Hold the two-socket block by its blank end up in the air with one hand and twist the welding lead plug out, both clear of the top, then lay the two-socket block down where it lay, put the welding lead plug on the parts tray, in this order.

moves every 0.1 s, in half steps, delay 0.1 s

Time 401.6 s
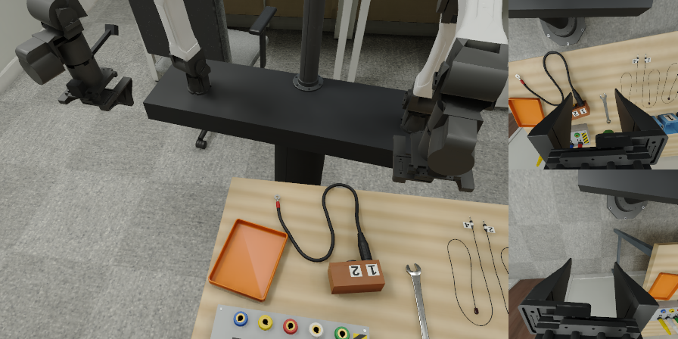C551 R413644424501600501595499469075 L573644367500600498595499469075

hold
R519504485496492499500 L496500499499500502500
R549508462487478497500 L492498497494498505500
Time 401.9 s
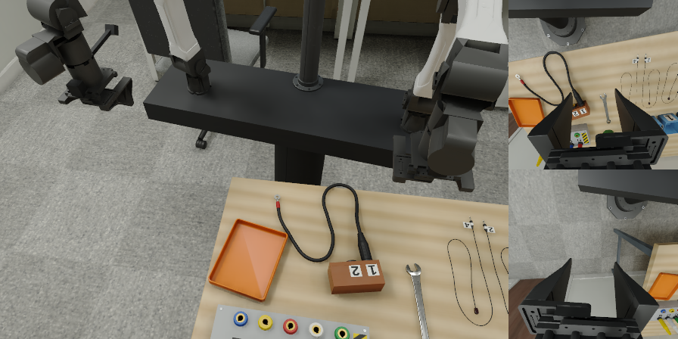C551 R413644423501600501595499469075 L573644367500600498595499469075

R574510446480468497500 L490498497491496505500
R584506441477464497500 L486496499490496507500
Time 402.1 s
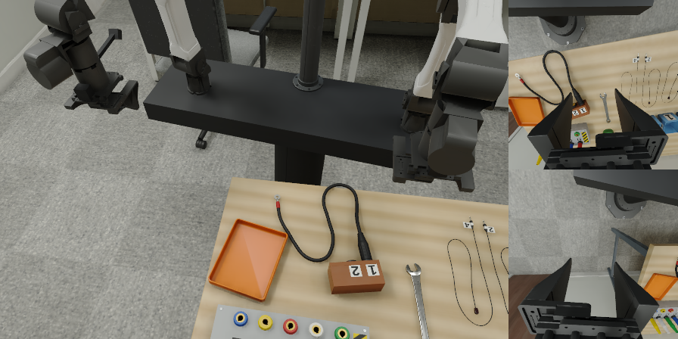C551 R420646417503600495598496481075 L572644366499600495595499470075

R584504441477464497500 L484496501491498508500
R584504441478464496500 L484496501491498508500
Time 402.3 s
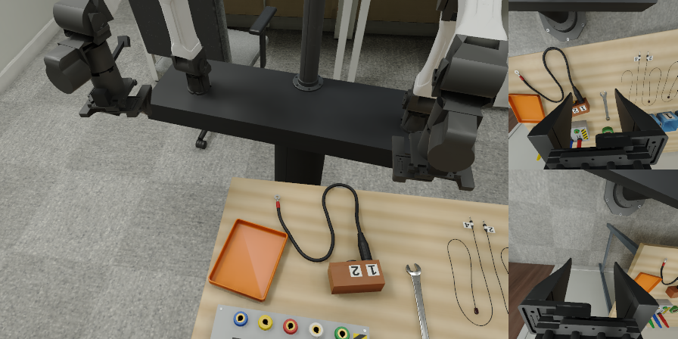C551 R426646413504599490599495490075 L572644366498600493596500471075

R586504440478462496500 L483496502491498508500
R584504441478462496500 L483494499491496508500
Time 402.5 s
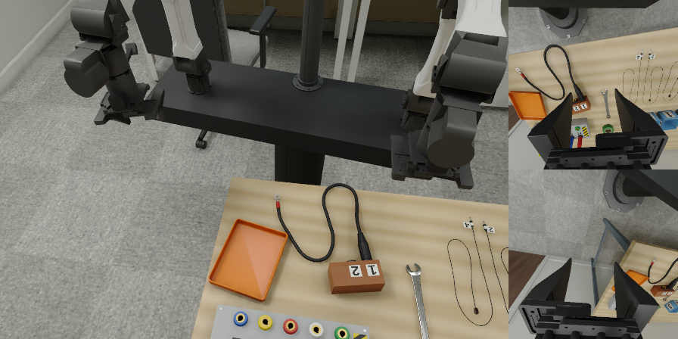C551 R436647405507598483600494506075 L570644366496599490596501472075

R582506442478462496500 L483494499490496510500
R582506442479462494500 L483494499490498510500
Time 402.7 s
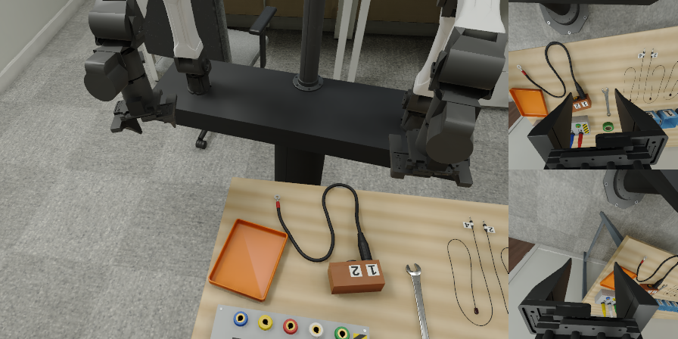C551 R442648401510597478599493515075 L570643366495599488596502473075

R584508441481462495500 L483494502491498508500
R584514441484462495500 L484494501491498508500
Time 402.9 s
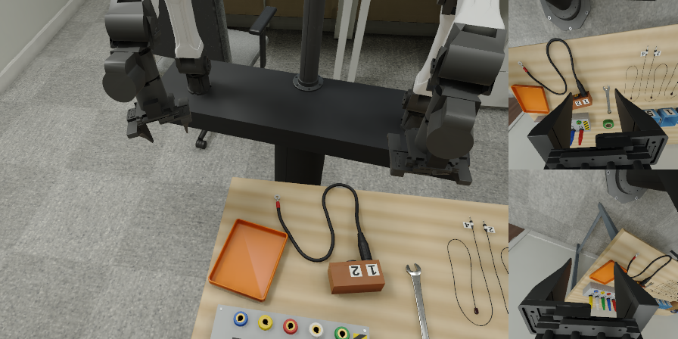C551 R450647395514595473596494527075 L569643366493599485596503473075

R587512433482462497500 L484494501491498508500
R587504426478460496500 L486494499491498508500
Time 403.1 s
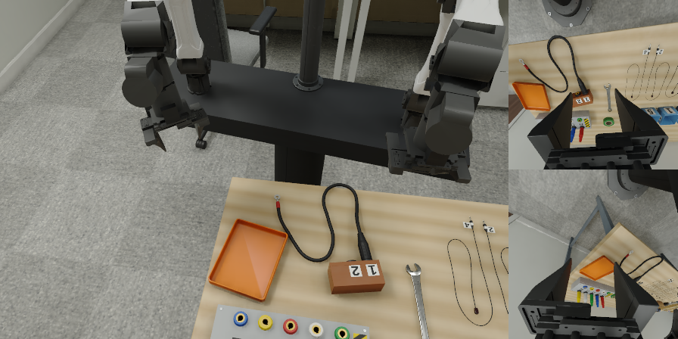C551 R457649390518594470592494539075 L568642366491598483596504474075

R589496424475462493500 L483494499490496510500
R589496427475462493500 L483496499490496510500
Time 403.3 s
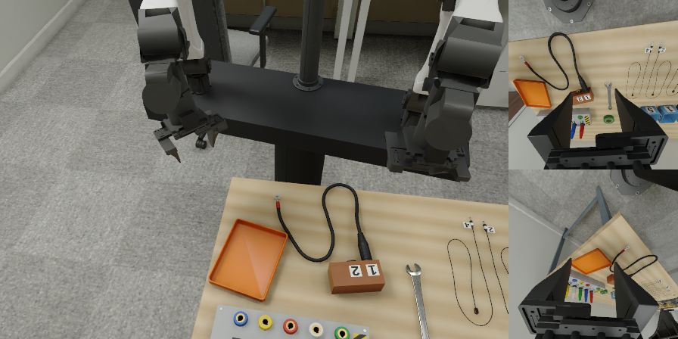C551 R467650382525590465585497553075 L566642365489597479597506475075

R592500430476462494500 L483494499491498508500
R591504434478460496500 L483494499493498510500
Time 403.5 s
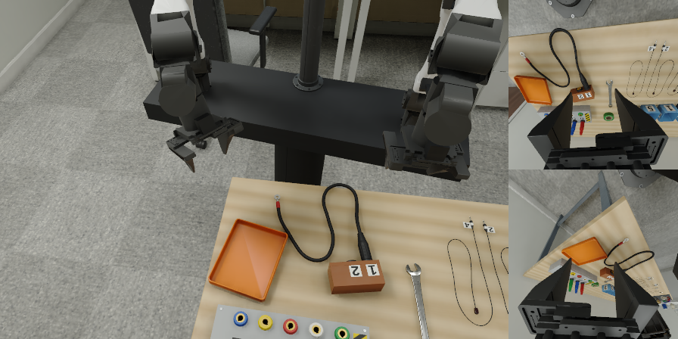C551 R476649376530587462578501563075 L565641365488596477597506476075

R590506436481460495500 L483494499493498510500
R589506437481460495500 L484494501490498510500
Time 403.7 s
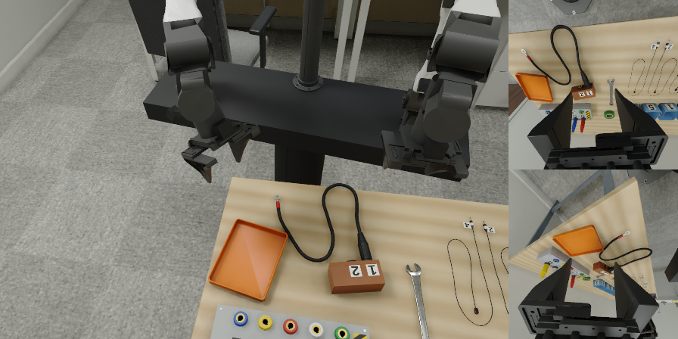C551 R484650370536585461569504572075 L564641365486596475597508476075

R589506437479462494500 L484494501490498510500
R590506438478462496500 L484494501491498508500
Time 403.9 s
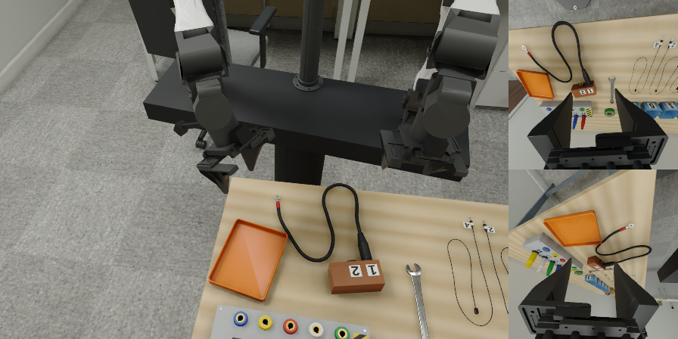C551 R492651365542582460560508579075 L563641365484594471597509477075

R589510440480462497500 L483494499491498508500
R589518440481462495500 L483494499491498508500
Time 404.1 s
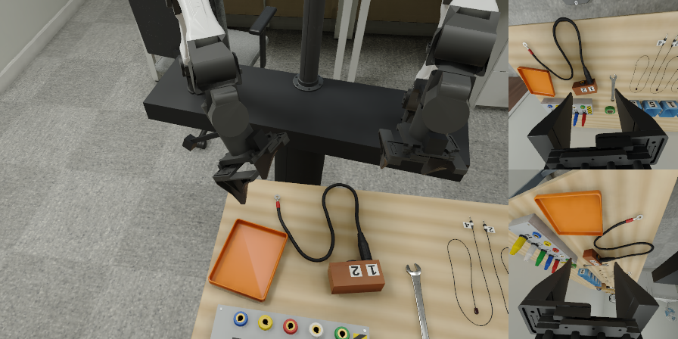C551 R500651359547579460550514585075 L562640364483593469597510477075

R588524442481462495500 L486496499491496508500
R588526442481462495500 L486494499491496508500
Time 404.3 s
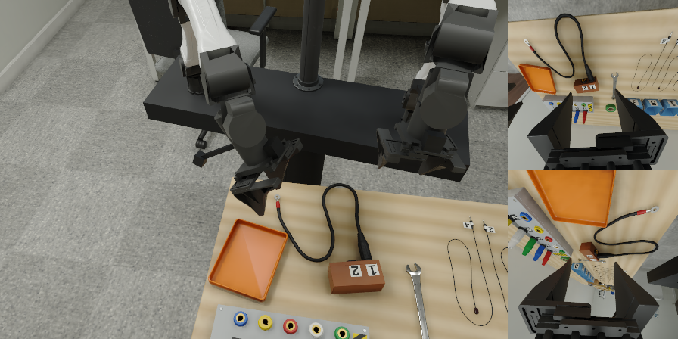C551 R507654354553576461540518590075 L561640364481592466597512478075

R588530442481462495500 L486494499491498508500
R587534446481464495500 L486494499491498508500
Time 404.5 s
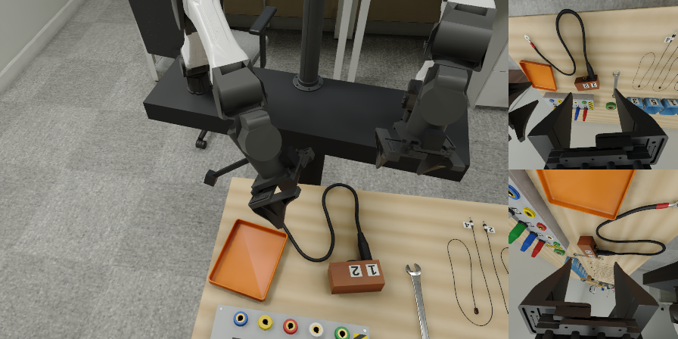C551 R515656348558573463529524593075 L560639364480591464597513479075

R586540448481464495500 L487494500491498508500
R586546448481464495500 L487494500491496508500
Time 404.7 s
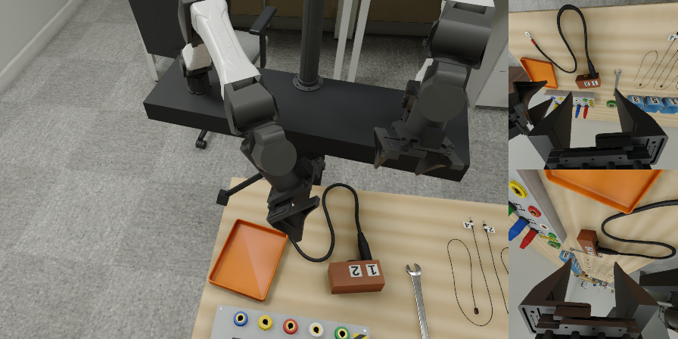C551 R522659343563570465519529594075 L559639364478590462597515479075

R566540460485472496500 L490496500492498507500
R537526481
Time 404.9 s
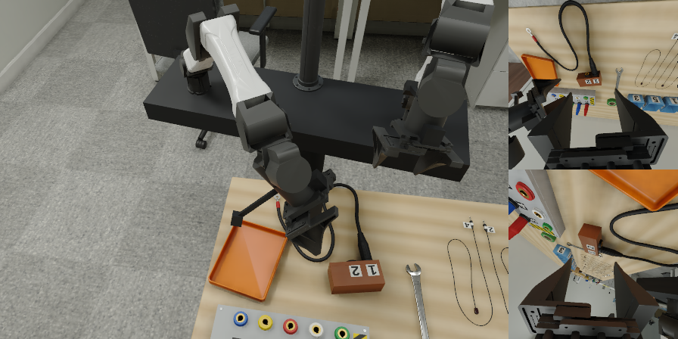C551 R529663339566567468511534593075 L559638363477588459597516480075

L494498501
hold
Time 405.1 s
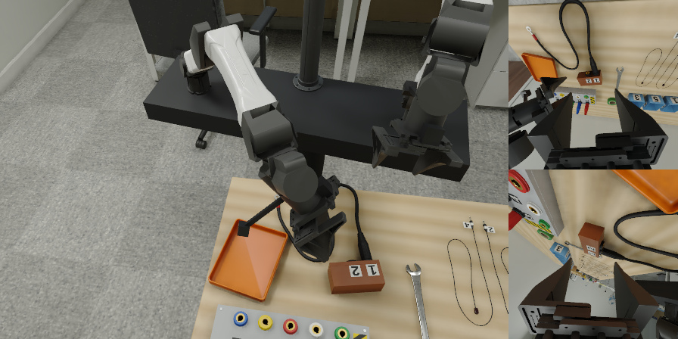C551 R530664338567567468510535593075 L558639363477588459597516480075

R511508499
R519520492498496499500
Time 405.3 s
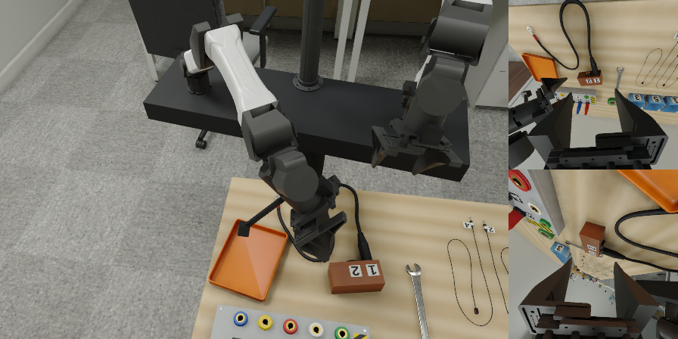C551 R530663338567567468510535593075 L558639364477588459597516479075

R531538483497496498500
R537550475496496495500
